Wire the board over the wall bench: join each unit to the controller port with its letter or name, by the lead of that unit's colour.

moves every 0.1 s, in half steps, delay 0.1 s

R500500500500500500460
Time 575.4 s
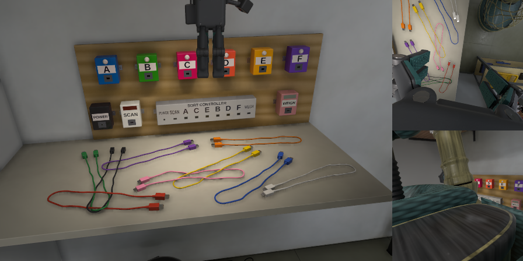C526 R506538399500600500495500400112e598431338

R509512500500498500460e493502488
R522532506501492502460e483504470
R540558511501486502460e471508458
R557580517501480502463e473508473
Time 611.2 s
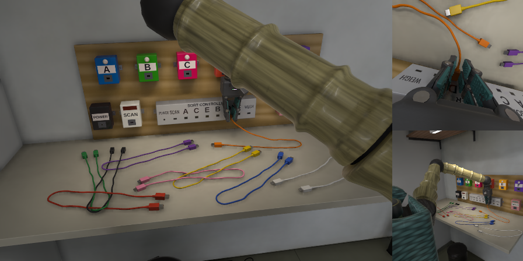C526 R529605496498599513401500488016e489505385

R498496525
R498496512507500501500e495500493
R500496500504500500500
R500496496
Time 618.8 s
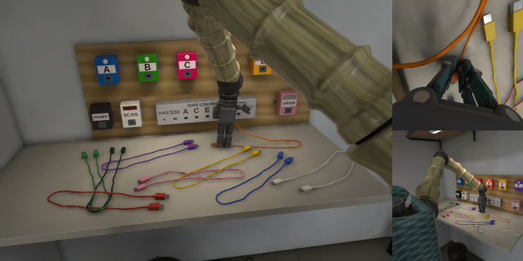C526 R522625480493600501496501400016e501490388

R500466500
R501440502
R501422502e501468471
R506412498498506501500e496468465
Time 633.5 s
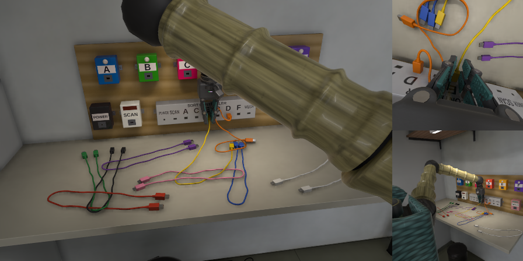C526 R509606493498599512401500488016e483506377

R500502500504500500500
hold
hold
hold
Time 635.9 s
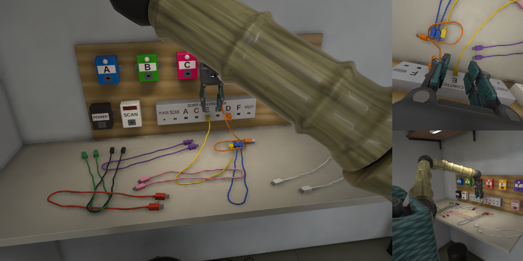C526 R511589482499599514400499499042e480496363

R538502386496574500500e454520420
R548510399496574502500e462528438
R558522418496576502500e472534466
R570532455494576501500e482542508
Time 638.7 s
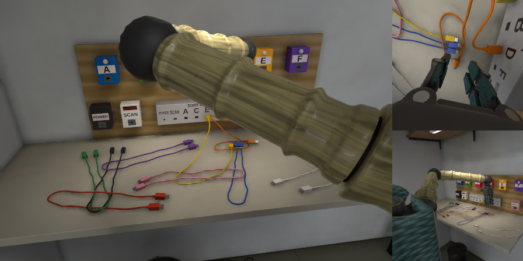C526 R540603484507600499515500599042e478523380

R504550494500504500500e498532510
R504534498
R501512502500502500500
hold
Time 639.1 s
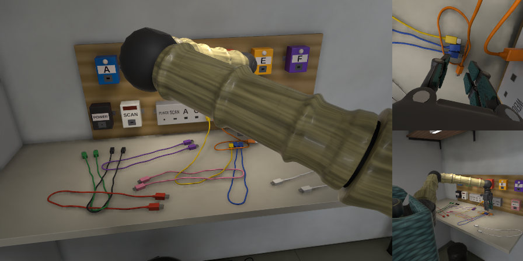C526 R541614483507600499517500598042e477528382

hold
hold
hold
hold
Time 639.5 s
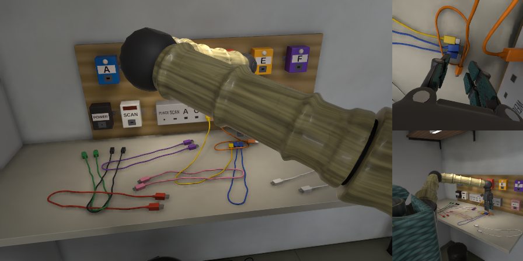C526 R541614483507600499518500598042e477527381

hold
R502500499
hold
hold
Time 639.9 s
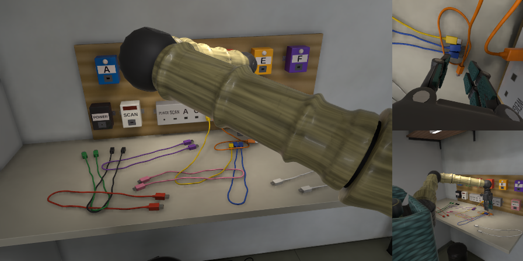C526 R541613482507600499518499598042e477527382

hold
R500494496
hold
R504498498500500509489
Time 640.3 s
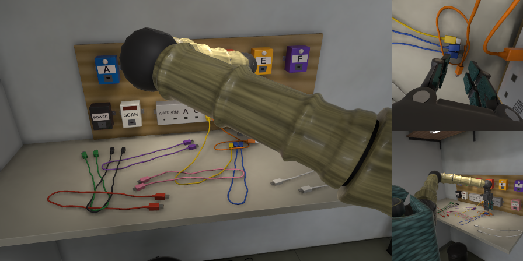C526 R541613482507600499518500598042e477527382

R510502502498500520500
R520508507494502537500e567444560
R529514511493504553500e602430585
R526520510493506553500e606444585
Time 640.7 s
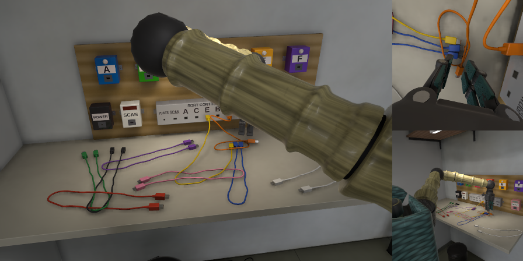C526 R544615483487599496519506598031e491516394

R518528507496504537500
R506530504499502518500
R498524501
R499514498501500502500
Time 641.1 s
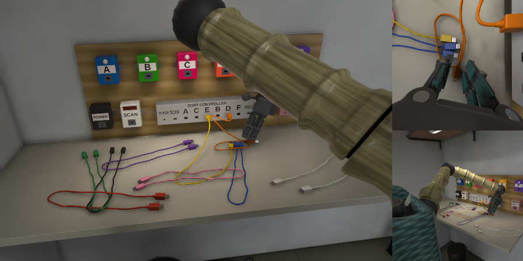C526 R547621486464593494519514597031e501513402

hold
hold
hold
hold
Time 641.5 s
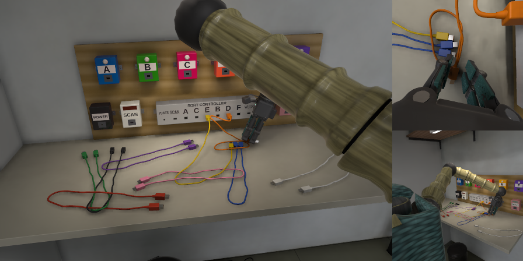C526 R547623487464593494519514597031e501511401

hold
hold
R499496492
R499498492
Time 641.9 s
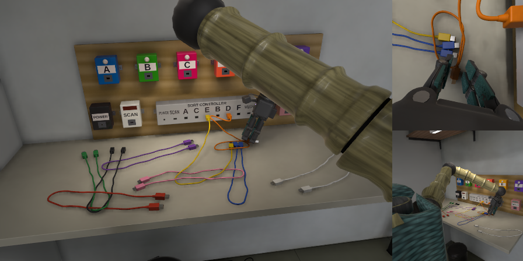C526 R547622486464593494519513597031e500511400

R500500496
hold
hold
hold
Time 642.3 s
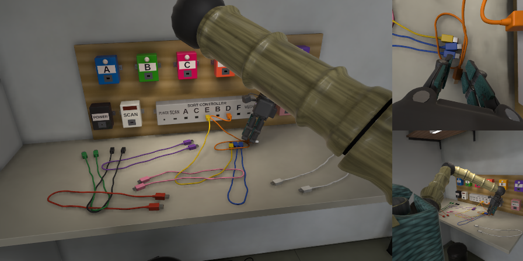C526 R547621484464593494519513597031e501511401

hold
hold
hold
R501504502500500500469
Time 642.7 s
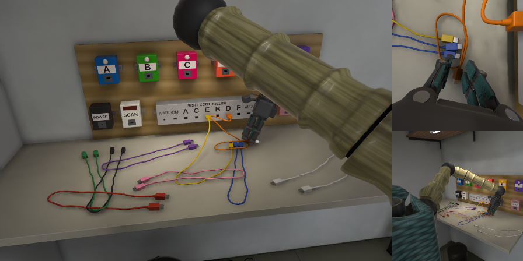C526 R547621484464593494518513597031e502513402

hold
hold
hold
hold
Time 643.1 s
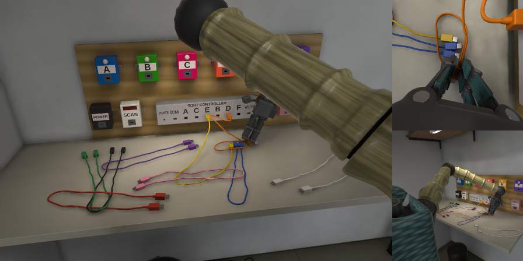C526 R547622485464593494518513597017e502513403

R492484492504500500500
R484462483508500499500e472480466
R477434471510502498500e459466446
R474416459514502496500e455456432
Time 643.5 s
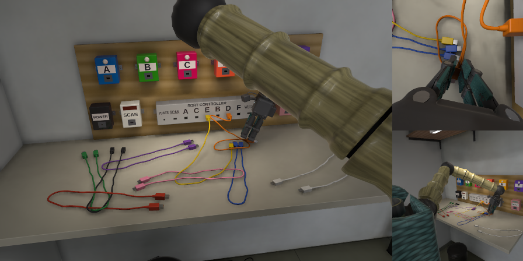C526 R545619484464593497519511598016e499511399

R474402450514504496500e457454427
R475396443510506498500e463458429
R477390438506510499500e471460434
R481388436504514498500e477464438
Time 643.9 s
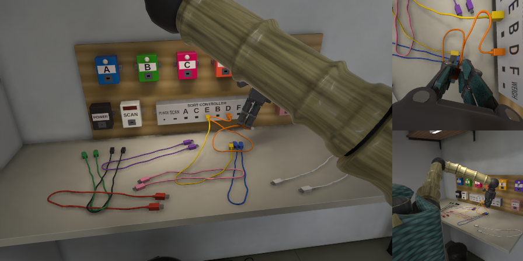C526 R540600476466594506522502597016e489499381

R489386439502516499500e484468444
R497388442499518498500e489470450
R521394454497524499500e500472465
R548404470498528501500e511474484
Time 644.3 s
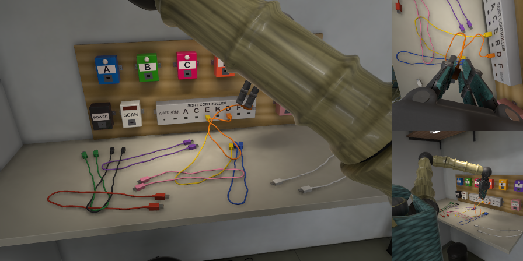C526 R537575462468594513534499594016e483489361

R578424495496532502500e522476506
R601440507496534500500e530478524
R611440500497536499500e535480535
R614438492500536500500e537482541
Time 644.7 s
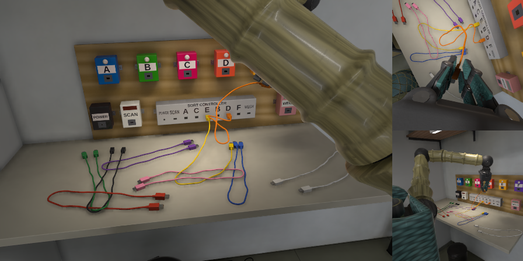C526 R552556458471594519554500584016e487483360

R620458496500538500500e542492556
R625484507500538500500e546502572
R623518523499538498500e548514582
R618546536499536498500e550522585
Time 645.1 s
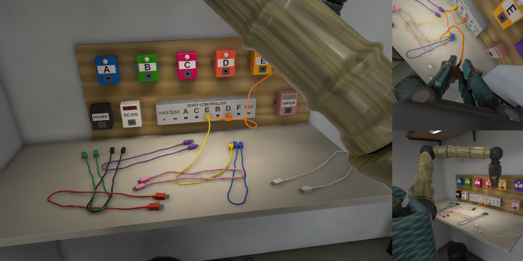C526 R577547457476594527575500566016e496480370

R613558534499536498500e553528586
R610560527501534497500e554532584
R609560525502534499500e557536582
R607562526502534499500e562540582
